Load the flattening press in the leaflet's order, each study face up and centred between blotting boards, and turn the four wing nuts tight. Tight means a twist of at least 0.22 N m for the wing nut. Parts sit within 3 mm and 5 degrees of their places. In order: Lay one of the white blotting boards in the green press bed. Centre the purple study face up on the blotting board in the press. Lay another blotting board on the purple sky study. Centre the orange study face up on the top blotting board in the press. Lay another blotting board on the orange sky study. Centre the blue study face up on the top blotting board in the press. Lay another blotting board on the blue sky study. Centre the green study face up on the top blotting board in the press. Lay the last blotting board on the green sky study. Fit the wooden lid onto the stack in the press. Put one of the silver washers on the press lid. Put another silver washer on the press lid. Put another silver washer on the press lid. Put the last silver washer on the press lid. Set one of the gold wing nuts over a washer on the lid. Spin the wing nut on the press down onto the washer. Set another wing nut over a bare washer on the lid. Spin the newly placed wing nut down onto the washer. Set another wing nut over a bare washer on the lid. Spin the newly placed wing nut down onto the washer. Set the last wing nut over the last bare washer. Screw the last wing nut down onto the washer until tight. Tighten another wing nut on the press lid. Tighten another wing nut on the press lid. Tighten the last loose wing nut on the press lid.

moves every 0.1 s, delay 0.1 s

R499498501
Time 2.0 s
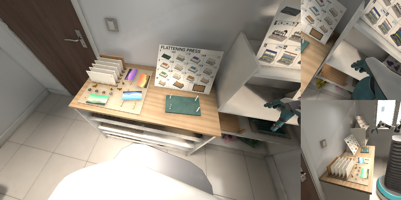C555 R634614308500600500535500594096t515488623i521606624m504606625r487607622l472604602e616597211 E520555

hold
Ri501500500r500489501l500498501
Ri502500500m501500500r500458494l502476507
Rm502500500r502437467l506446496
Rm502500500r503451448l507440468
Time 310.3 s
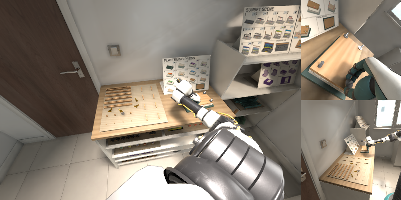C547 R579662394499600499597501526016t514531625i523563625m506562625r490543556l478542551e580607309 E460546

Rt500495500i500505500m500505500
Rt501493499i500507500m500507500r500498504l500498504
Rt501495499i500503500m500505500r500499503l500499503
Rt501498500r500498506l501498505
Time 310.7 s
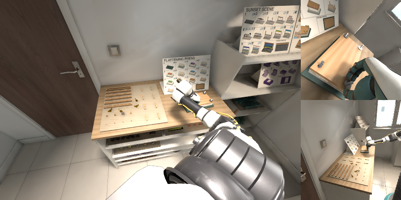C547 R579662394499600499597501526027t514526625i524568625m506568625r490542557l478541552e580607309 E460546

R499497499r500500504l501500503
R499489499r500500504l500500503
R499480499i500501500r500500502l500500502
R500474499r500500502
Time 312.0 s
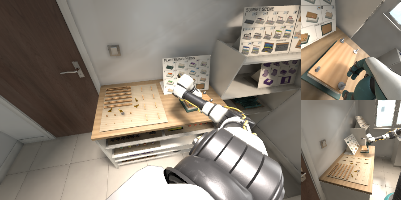C547 R578652393499600499597501526036t515522624i523572625m507572625r490540566l478539560e586600311 E460546

R451489494501493500500
R441490493502492501500
R437495493502491502500
R434500493503491502500
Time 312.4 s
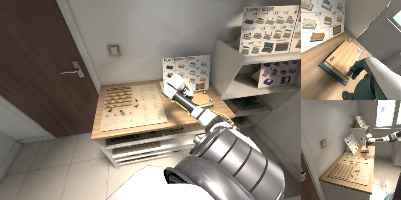C547 R560648391499600501594501535037t515521624i523573625m506573625r490540566l478539560e575611310 E460546

R434505493503491502500
R435509492503492501500
R436511491502492500500
R436512491501492500500
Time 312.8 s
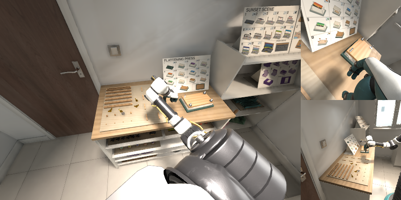C547 R534650389496600504589502546037t515521624i523573625m506573625r490540566l478539560e550624306 E460546

R436512491501493499500
R435512491500494498500
R435511492499494498500
R435509493498494498500
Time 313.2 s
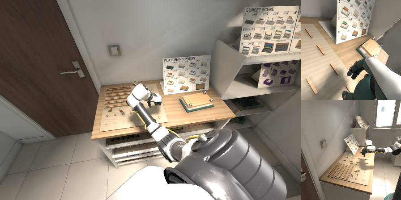C547 R508655386497600505584500555037t515521624i523573625m506573625r490540566l478539560e524628300 E460546

R436509493498494498500
R436509493498494499500
R437509492498493499500
R440508492499493500500
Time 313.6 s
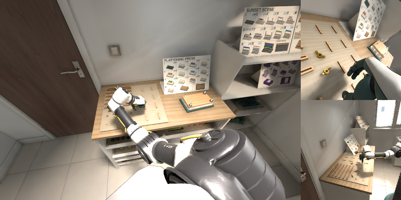C547 R482660383500600501579499562037t515521624i523573625m506573625r490540566l478539560e503622298 E460546

R444508491500493500500
R459505492500494501500
R472503493500495501500
R487501496
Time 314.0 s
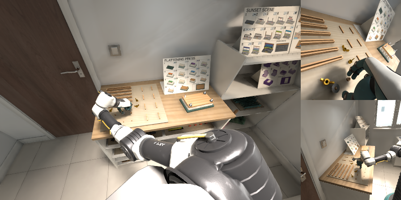C547 R460663380501600500572499569037t515521624i523573625m506573625r490540566l478539560e490613298 E460546

hold
hold
hold
hold
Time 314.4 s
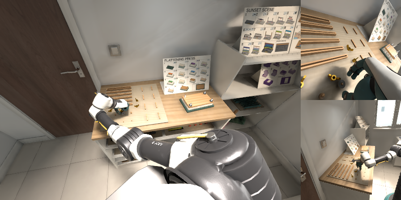C547 R456664380500600500571500571037t515521624i523573625m506573625r490540566l478539560e488612298 E460546

R500503501
R499509503
R499514503
R499516502
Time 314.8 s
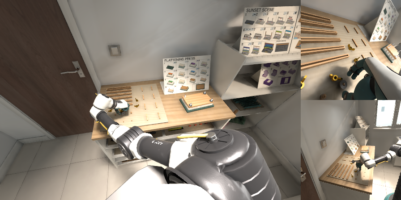C547 R456667381500600500571500571037t515521624i523573625m506573625r490540566l478539560e488611299 E460546

R500513500
R500508499
R500503499
hold
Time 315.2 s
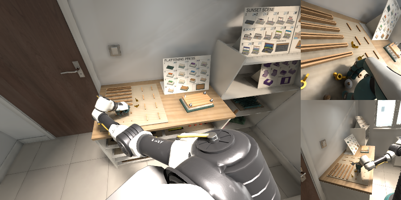C547 R456673381500600500571500571037t515521624i523573625m506573625r490540566l478539560e487610301 E460546

hold
Rt500505500i500496500m500495500
hold
Rt500505500m500495500
Rt500504500i500496500m500495500
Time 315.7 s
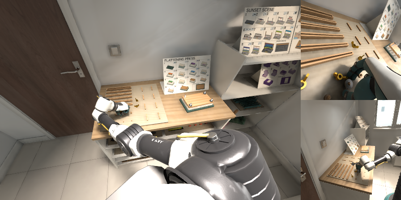C547 R456673381500600500571500571030t515525624i523570625m506569625r490540566l478539560e487610301 E460546

Rt500504500m500495500
Rt500504500i500496500m500495500
Rt500504500i500496500m500495500
Rt500499500m500495500
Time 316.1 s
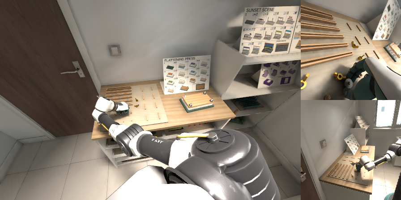C547 R456673381500600500571500571021t515529625i523566625m506563625r490540566l478539560e487610301 E460546

Ri500496501m500500499
Ri500496500m500501499
Ri500495500
Rt500506499i500498499m500498500
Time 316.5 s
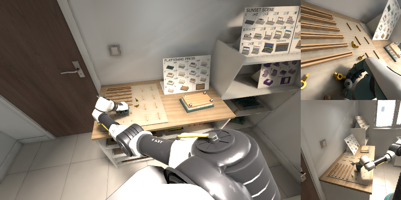C547 R456673381500600500571500571020t515527625i524562626m506562625r490540566l478539560e487610301 E460546

Rt501513497i499496499m500494499r500500498l501501498
Rt502519494i499493497m500492497r500500497
Ri498491497m500492497r500500497l501501497
R500498499t502512497i499492497m500495498r500500497
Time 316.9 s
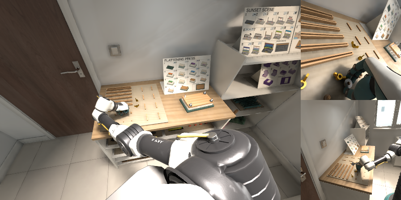C547 R456673381500600500571500571015t515531624i524562626m506560625r490540564l479539558e487610301 E460546

Rt502511497r500500497l501500498
Ri499491497r500500497l500500498
Rt503511497i498492498r500500497l500500498
R500497499l500500498
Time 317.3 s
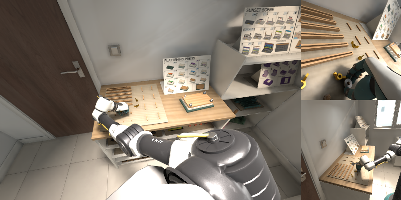C547 R456673381500600500571500571014t514531624i524561625m506559625r490540561l479540555e487610301 E460546

R500494499r500501497l500501498
R501490499
R507483501501500500500
R516477505501501499500r500501499l500501499
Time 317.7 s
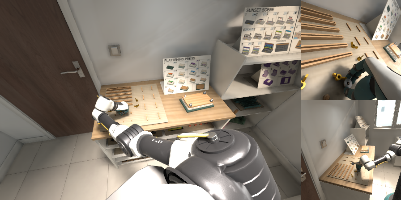C547 R456671381500600500571500571015t515530624i524562626m506559625r490541557l478541552e488610301 E460546

R532477509501501498500
R545478512502501497500
R555483513503501496500t502513497i499491497r500501499l500500499
R560484514504501497500t502512497m500497499
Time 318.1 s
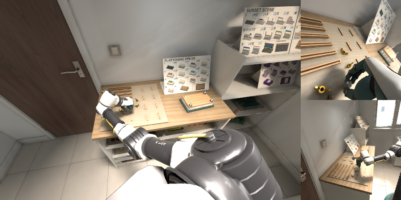C547 R468663385502600502571497570015t516530624i524562626m506559624r490542557l478542552e495616300 E460546

R562487514504500497500t502513497
R564488514505499497500t502512497
R562489514505499498500t502513496m499496498
R563488515505499498500t502512496
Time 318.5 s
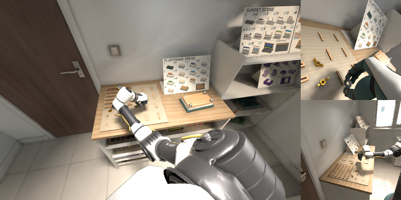C547 R490658391506600506571491569015t515530624i524561626m507559625r490542556l478542551e511624301 E460546

R561487515505499498500
R562487515504499497500t502512497m500497499
R562487515503500497500
R562487515503501497500
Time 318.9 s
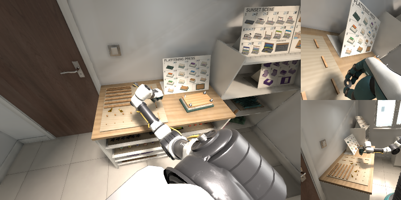C547 R519653398509599514570484570014t516531624i524562626m506558624r490542556l478542551e533627304 E460546

R563489515503501496500m500498499
R562492515502501495500
R561496515502501495500
R560500515502501495500
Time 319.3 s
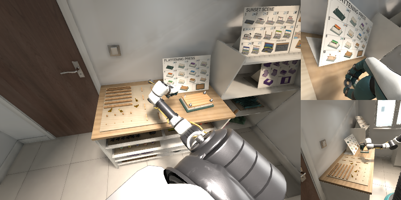C547 R545650405514598517569478569014t515531624i524562626m506558624r490542556l478542551e555622308 E460546

R559505514503500495500
R553507512503500496500t502513496i498490496
R542506508503500497500t503515495i498489496m500497499
R527503505502500498500t503517495i497488496
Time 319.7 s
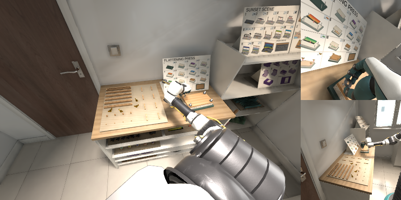C547 R569652411520596520568471568014t515531624i524562626m506557624r490542556l478542551e572614309 E460546

R513501502t503513496m500498499
Rt503510497i498489496m500501500
R499499499
Rt502510497
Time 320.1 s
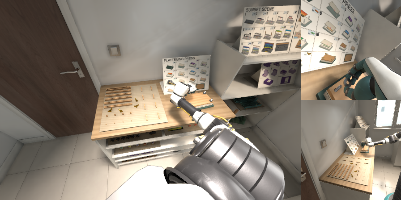C547 R576653413522595522567469567013t516532624i523563626m506556624r490542556l478542551e576611309 E460546

Ri498490497m500499500
hold
R498500499502499500500
R495503499505498501500
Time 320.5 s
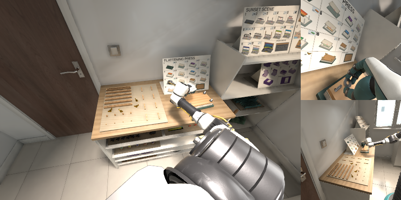C547 R576653413522595522567469567014t516531624i524562626m506558624r490542556l478542551e576611309 E460546

R493506499506498502500
R494507499504499502500
R497506500502499501500
R499504501
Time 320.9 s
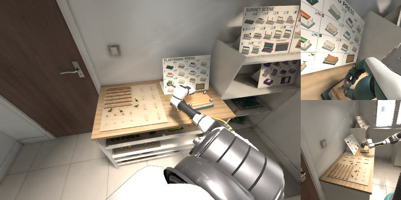C547 R574656414519594528567466566014t516531624i524562626m506557624r490542556l478542551e575613307 E460546

R501501501500500501500
R502499501498500503500
R502498501495500505500
R501499501491500508500
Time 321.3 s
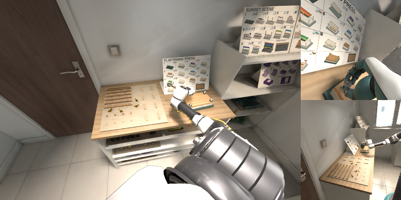C547 R575658414517595528567468567013t516531624i524562626m506557624r490542556l478542551e575613307 E460546

R501500501490500510500
R501500501490500510500t502512497i498489496
R501500501491500509500t502514496i498488496
R500500500492500507500t501512497i498489497
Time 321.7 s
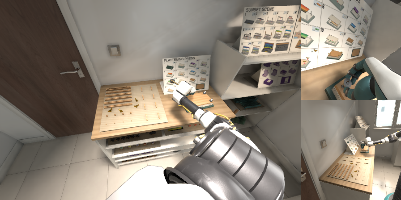C547 R575659414505599515570486570013t516531624i524562625m506557624r490542556l478542551e577609311 E460546

R499499500495500505500t502511497i498490497m501500500
hold
hold
Rm500499500
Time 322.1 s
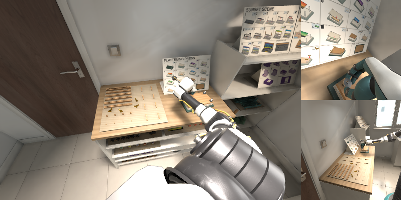C547 R575659414497600508571497571014t515531624i524562626m506558624r490542556l478542551e577607313 E460546

hold
R500500499
R500502499
R499504499
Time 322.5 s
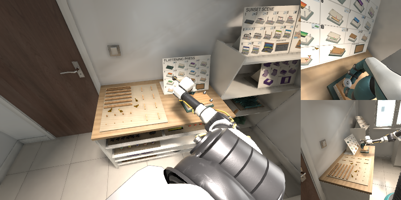C547 R575659414497600508571496571014t515531624i524562626m506558625r490542556l478542551e577607313 E460546

R499504499
R499503499t501506499i499495499m500499500
Rt499500500i500499500m500499500
Rt500498500i500502500m500502500
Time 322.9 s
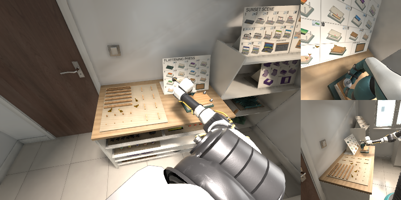C547 R575662414497600508571497571015t515530624i524562626m506558625r490542556l478542551e576608313 E460546

Rt500496500i500504500m500505500
Rt501493500i500509500m500511500r500499502l500499501
Rt500495500i500507499r500498506l501497503
Rt500498500i500503499r500499505l501498505
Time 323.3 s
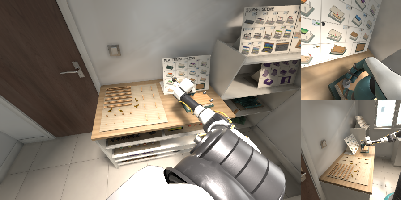C547 R575662414497600508571496571025t515526624i524567626m506564625r490542556l478541551e575608313 E460546

Rr500499503
R500493498r500500502
R500484499r500500502l500501503
R500476499r500500502
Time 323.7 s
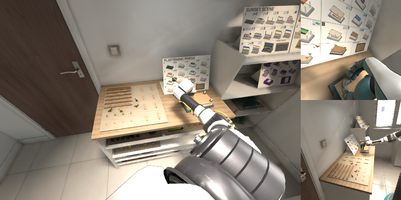C547 R575661414497600508571497571032t515524624i524570625m506570625r490540562l478539556e576608313 E460546

R499473499r500500502l500500502
R499479499r500500502
R499488499r500500502l501500501
Rl501500501
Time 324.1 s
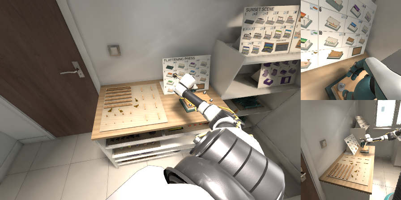C547 R575652414497600508571496571031t515524624i524570625m506570625r490541564l478539558e581603314 E460546

hold
hold
R491495497500497500500t500504500i500499500m500499500
R481493495500494499500t501512497i499495499m500495498r500500499l500500499
R466490493501488499500t500505499i500498500m500498500r499500500l500499500
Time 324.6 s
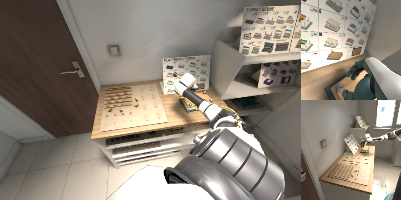C547 R575652414497600508571496571031t515524624i524570625m506570625r490541566l479539559e581602313 E460546

R452491491501483499500t501511497i499494499m500494499r500500498l500500498
R443494489501479499500t499498501i500501501m500500501r500500501l500500501
R438499489500478499500t499493502i500501501m500501501
R437505489500478499500m500503501
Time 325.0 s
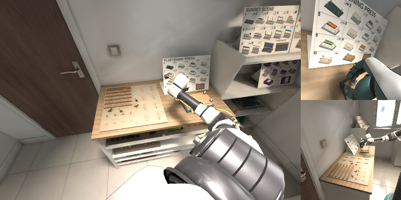C547 R556649411497600508553495585015t516535622i523565625m506565624r490540565l479539558e579607312 E460546

R436509490499478499500
R438512490499479499500
R437513491498480499500
R436514491498480498500
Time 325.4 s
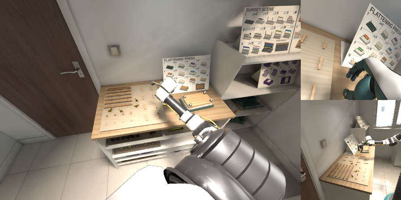C547 R531652407497600506524495597026t515526625i523567626m506568625r490540566l479539560e563618309 E460546

R437512491498480498500
R438512490497480498500
R438512490497480498500
R441512490499481499500
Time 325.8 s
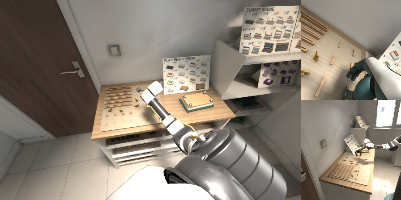C547 R505658403499600501496499600026t515526625i523567626m506568625r490540566l479539560e542625307 E460546

R446511490500482499500
R460507492500486500500
R473504494500491500500
R487501496500496500500
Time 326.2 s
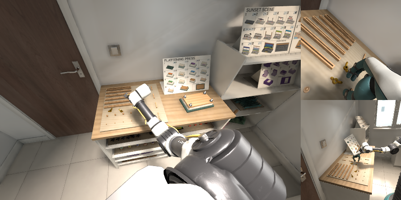C547 R484663400500600500471501596026t515526625i523567626m506568625r490540566l479539560e526625306 E460546

hold
R500498499
hold
R500499499
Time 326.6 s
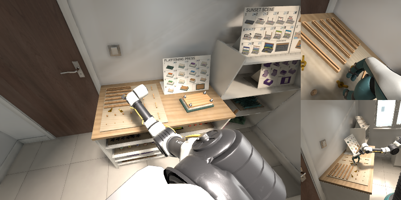C547 R480664400501600499468501595026t515526625i523567626m506568625r490540566l479539560e523625306 E460546

R498503499501498501500
R497509498501495501500
R497514498501495500500
R498516499500497500500
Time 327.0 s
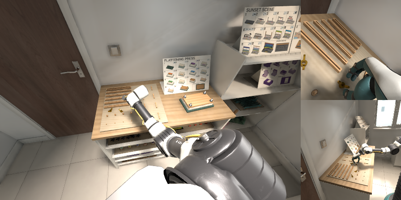C547 R480666400500600500466500594026t515526625i523567626m506568625r490540566l479539560e524625305 E460546

R498513499
R499509499
hold
R500500499
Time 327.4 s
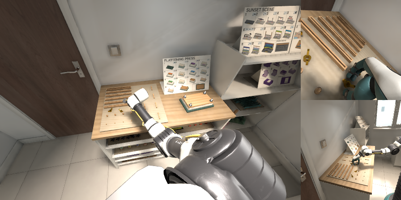C547 R479672400500600500462500593026t515526625i523567626m506568625r490540566l479539560e523625305 E460546

hold
Rt500507500i500494500m500495500
hold
Ri500493500m500495500
Rt500507500i500494500m500495500
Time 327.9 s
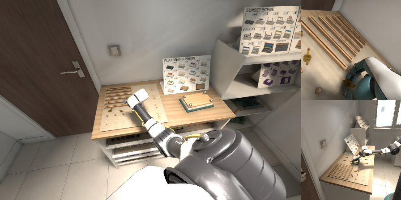C547 R479673400500600500462500593019t515529625i523563626m506564625r490540566l479539560e523625305 E460546

Ri500494500m500495500
Rt500508499i500493499m500495500
R500500499t500504499i500498499m500494500
Rm500494500
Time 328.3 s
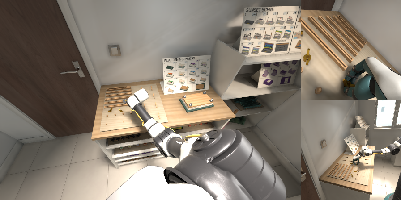C547 R479673400500600500462500593010t515532626i524557626m506558626r490540566l479539560e523625305 E460546

Rt501513496i499494498m500497498r500500499l500500499
Rt502521493i498490497m499495496r500500497l500500497
Rt503527490i497487496m499492495l501500497
Ri497487495m499491495r500500497
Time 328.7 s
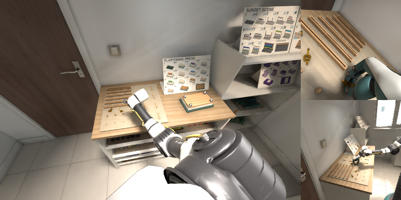C547 R479673400500600500462500593008t514534625i524556626m506556625r490540565l478539559e523625305 E460546

Rt503524491m499490495r500500497l501501498
Rl501500498
Rr500500497l500500498
Rl500500498
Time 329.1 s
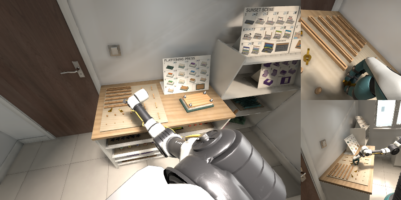C547 R479673400500600500462500593006t514535625i524555626m506557625r490540561l479540555e523625305 E460546

Rr500501497l500500498
R500497499
R500493499r500501498l500501498
R504486500501500500500t503521493i498489496m500491496r499501498
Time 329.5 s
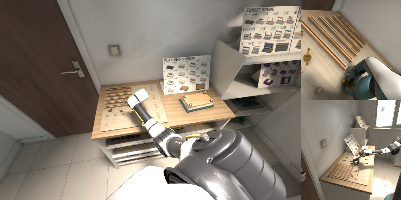C547 R479673400500600500462500593006t514535625i524555626m505557625r490541558l479540553e523625305 E460546

R510478501502501500500t503517494i498491496m500493496
R523474502503503500500r499501499l500501499
R538474504504506501500r500502499
R551478507505508501500t503519494
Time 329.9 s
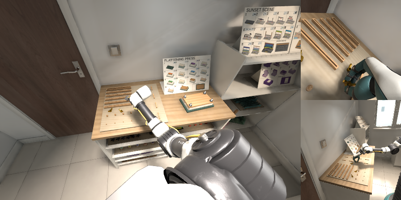C547 R486664401500600503465497594006t514535625i524555625m506557625r490542556l478541551e528626305 E460546

R559483508506509502500t503518494i498491497
R562487508507509502500
R563489508508508502500
R563490508508508502500
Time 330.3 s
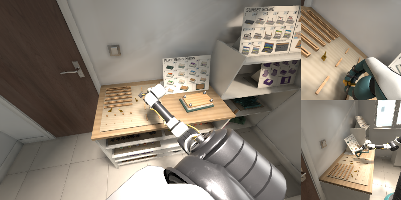C547 R509658405498599512477488597006t514535625i524556626m506557625r490543556l478542551e550625305 E460546

R564490508507508502500
R563490508506508502500
R562490509506508501500
R560492509505508500500
